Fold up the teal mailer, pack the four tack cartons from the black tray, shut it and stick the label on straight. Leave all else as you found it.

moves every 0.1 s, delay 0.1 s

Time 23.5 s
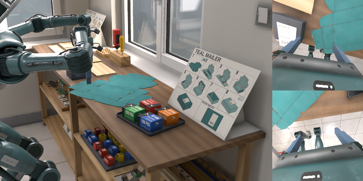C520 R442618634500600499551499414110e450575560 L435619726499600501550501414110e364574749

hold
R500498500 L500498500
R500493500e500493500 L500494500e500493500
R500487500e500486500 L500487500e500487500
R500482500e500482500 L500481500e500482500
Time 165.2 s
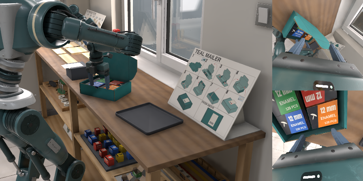C520 R457639667505599510583501445089e498570602 L452595715558574466581442509084e346548725

hold
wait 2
L501501502
hold
hold
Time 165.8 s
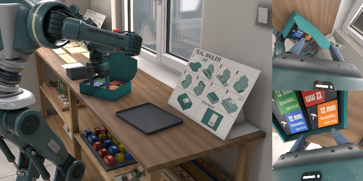C520 R457639667505599509583501445089e498570602 L452595715558574466581442509084e346548725

hold
R500510499 L508508497500499500500
L515515494
R500511499 L516516493502500499500
L512513493505501497500
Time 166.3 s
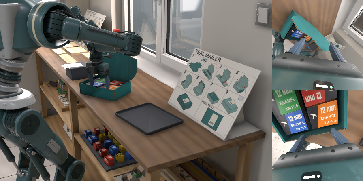C520 R457639667505599510583501445089e498570602 L456599713558574467580441509084e351551724

L506506493509504495500
L501501494512507493500
L498499495513509493500
L498499495514510493496e494496501
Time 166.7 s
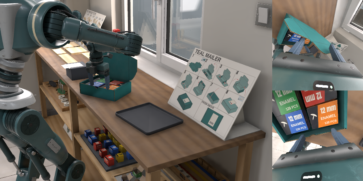C520 R457639667505599510583501445089e498571602 L458601710562573473575434494084e349551724

L498499494514513493500e494496501
L497501494513515494494
L497502495514515495500
L496504496516516497491
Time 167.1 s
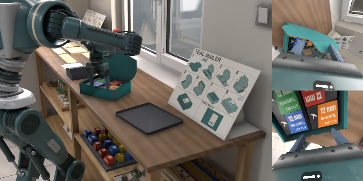C520 R457639667505599510583501445089e498570602 L456601707564572475564431467077e347550725

L496505496517517499500
L496508496516516501490
L496509498517515503500
L497509498517514506489
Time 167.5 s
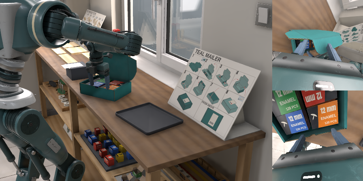C520 R457639667505599510583501444089e498570602 L454603705560577478553442438060e348548725

L497511500517512509500
L497511502517510512493e522483496
L498511504515507515500e527482494
L498510505513503517496e532483491
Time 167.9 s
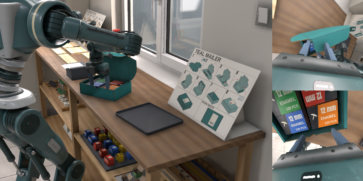C520 R457639667505599510583501444089e497570602 L453606704544590492547470417044e357541723

L497510504511501517500
L497508504509500514500
L498507504506500510500
L498505504503499507540
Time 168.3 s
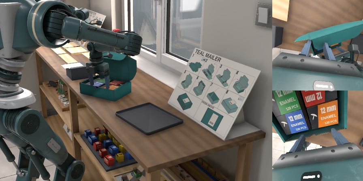C520 R457639667505599510583501444089e498570602 L452607705528596504549489413041e367537719

L494497504498500504540
R501509498499499500521 L491488504494500502540
R505499497499499501500 L490481504492500501540
R511486495499499502500 L490478504490500501540
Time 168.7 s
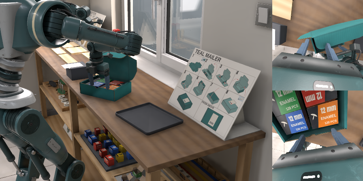C520 R458639667504600509584501445104e498570601 L449602706524597497549486414069e363536720

R517467495501498504500 L494482505487500500535
R520456495502496506500e513473477 L498489505486500499500
R523455497502492507500 L502497506485500499500
R525456499502488508500 L504501506485500498500
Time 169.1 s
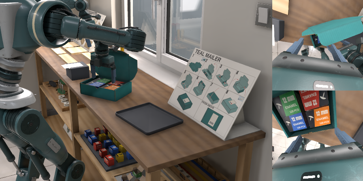C520 R466621664496599512587510451110e503560591 L448596709524594477549468419104e360539722

R526458500502486508500 L504502505487500498500
R526459502502485508500 L504501505490500499500
R526462506501485509500 L503501503493500499500
R526467511501485510494 L502502501496499499500
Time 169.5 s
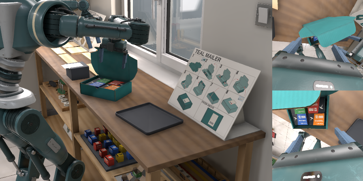C520 R478603665480597513593523472110e505553584 L449597710526589462548454425104e361545722

R526478522500488512500
R525489533499491514500 L500500501500500500500
R521498536498494513500 L500500501e500496500
R517503531498497510500
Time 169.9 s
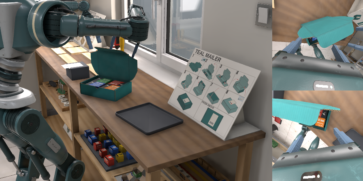C520 R489595677460591508590541486104e503553598 L449597711526588461548453426104e361545722

R511504522499498506500
R507504513499499504500
R503502506
hold
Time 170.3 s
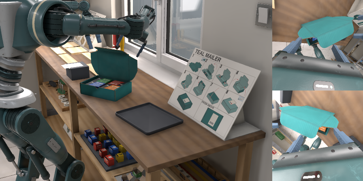C520 R493596684452588506587548487104e499554608 L449597711526588461548453426104e361544722

hold
hold
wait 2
L500500499
hold
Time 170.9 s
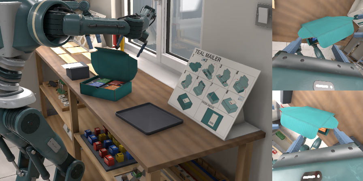C520 R493596684453588506587547487104e499554608 L449597710526588461548453426104e361544722

hold
hold
R500501499500495500500 L499500499500505500500
R500501499501489500500 L499501498500511500500
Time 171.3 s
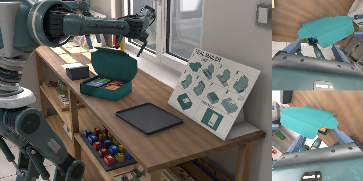C520 R493597684453588505587547490104e499554608 L449597710525588460546453424104e361545721

R500502499501484500500 L500503498500515500500
R500502498500480500500 L499503497501519500500
R500502497500478500500 L499503497501522500500
R500503498500478500500 L499503497501522500500
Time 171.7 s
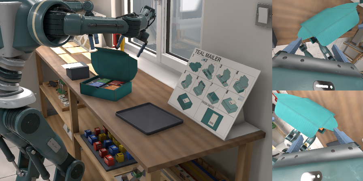C520 R493597683454588492587547516104e496553615 L449598709513588455523453415104e368546718

R500503498500479500500 L499503496501521500500
R499503498500480500497 L499504497501519500497
R500509498500486499500 L499510498501513500500
R500515499500492499500 L499516499501508501500
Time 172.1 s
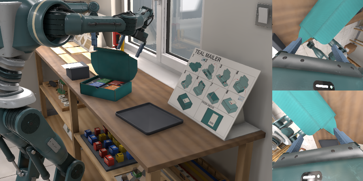C520 R493601682459589479579546540101e492553621 L448602708499589454497454411101e376548715

R500516499500496500500 L500516500e504504496
R500513500500500500500e500502501 L501512499500500500500e501502498
R499507500500505501500 L500506499499495499500
R499501499499509501500 L499502499498490500500
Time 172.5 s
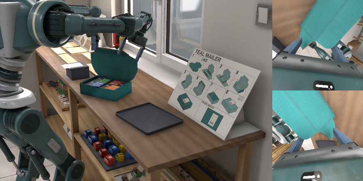C520 R493605682457588480580547538101e492555622 L448606707501589454500454411101e376550714

R498500499499514502497 L500499498497486500497
R498500499499518503500 L501499497497482499500
R496500498499520503493 L500499496496480499494
R495500498499521502491 L500499495496479499491
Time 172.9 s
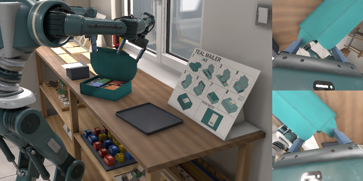C520 R491605681450586492585551515091e496557615 L448606706515586452524449417091e368551718

R494501498499522502500 L501500493497479499500e479498509
R492501498499522502500e511504474 L502500491497479500497
R488501499499522503497e510503473 L504500489496479499500
R486501500500520505500 L506499488495480497505
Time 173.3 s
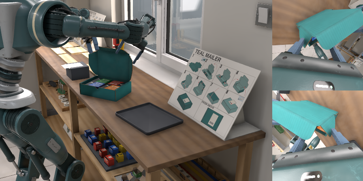C520 R488605681446584507584554491087e500559603 L449606703529584455545446428087e359550722

R486498502501514510505 L508497489491486494500
R487495504502507515514 L509494491487493491509
R492493505503504515500 L508493496488496490500
R496494504503504513506 L506493498490497491500
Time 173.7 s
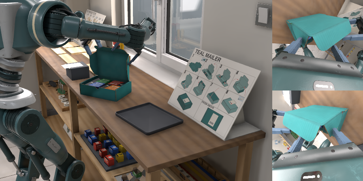C520 R484603682434573518570569481102e501563599 L452604700545573448548432445101e353556723

R497494502503502509500 L504494498493498493503
R497496502502501506500 L503496498496499495500
hold
L502498499499501498500
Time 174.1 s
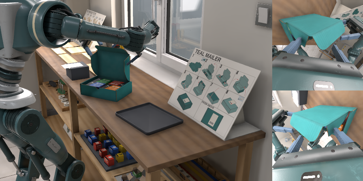C520 R483602682428566521563575480104e500564598 L452602699550566445545425451105e350559723

hold
hold
R500499502501504501497 L503498498500496499500
R502499504501509502500 L504498498499491498500
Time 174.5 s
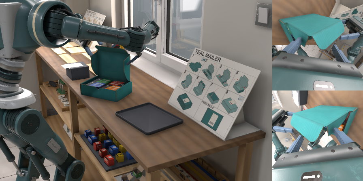C520 R483601683428566524562575479102e501565597 L453602699552566446546425453104e350559723

R503499505501514501500 L505498498499486498497
R504501506501518500500 L506500499499481499500e488489503
R503501506500520499500 L505500501500479500500e491483503
R503501506499520498497 L503500503500479501500e495476503
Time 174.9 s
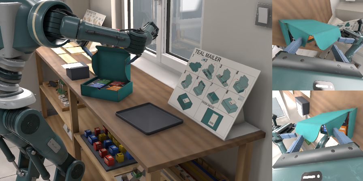C520 R485601685439566544553575461099e502565588 L455602699566566464558425469102e345554725

R502502505499520498500 L503501505500479501500
R502502504499519498500 L503501505500480502496
R502503502497515496500 L502502502501483504500
R501506500494509494490 L501504501501486506494
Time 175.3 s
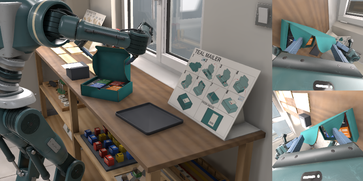C520 R486602686453569554545572447099e503563581 L455603701571569483567427484098e347541725

R500508498492504493500e502490505 L500507500501492509500
R498509496491501492487 L498509498502498512488
R495510490494496495500 L496511493502502510500
R492513483498492499491 L494511488501505506489
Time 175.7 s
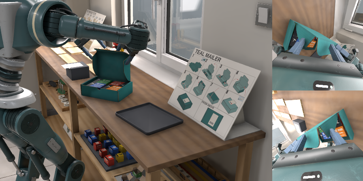C520 R485605684461579547551561439078e504560583 L454606700561579489577438486080e353537724

R490517478501491502500 L490514482500508501500e497504501
R490520476503491504497 L488515478499510495497e491508502
R491523477504491507500 L487516481497509491500e485517503
R495526481504493509497 L487519486496507490497
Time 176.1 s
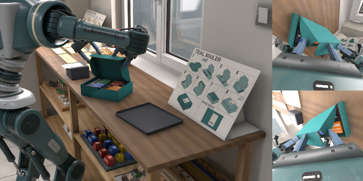C520 R480610675449572547554569452072e503564574 L449612691564574480571433477071e349541724

R499527485501492504500 L488521490497508494500
R502527486496489496500e499502504 L489523492500511501500
R499519488493489491500 L492516493503511507503
R499514489491492487504 L492512493505508512506e518488497
